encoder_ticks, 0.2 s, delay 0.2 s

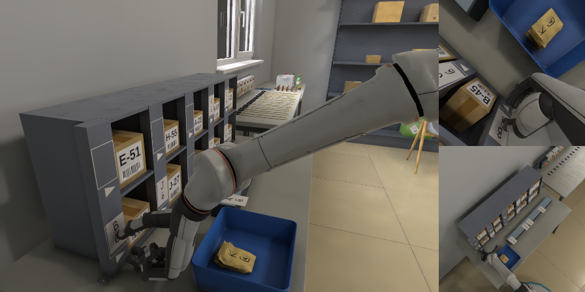R joints -7 17 106 11 28 143, 755 115 74, 88 35 -33, -30 -14 -94, 36, tips 21 36 177, 34 93 178, 9 93 178, -14 57 93, -30 55 84. Torso joints 328. Base. Camera 357 410 485, 48 -80 -36, -85 -52 1
1966,2245,3259,2176,2368,3674,36,21,36,177,34,93,178,9,93,178,-14,57,93,-30,55,84,328,0,0,2048

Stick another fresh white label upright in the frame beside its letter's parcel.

1965,2260,3245,2170,2371,3679,47,25,26,179,34,93,178,9,94,178,-14,57,93,-30,55,84,328,0,0,2048
